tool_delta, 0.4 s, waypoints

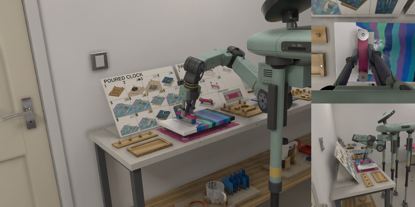R 103 455 1438, -18 94 29, 85 -1 53, 23. Base. Camera 539, -2 26 96, 100 9 0

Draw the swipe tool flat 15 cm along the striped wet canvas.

R500534500500499500477
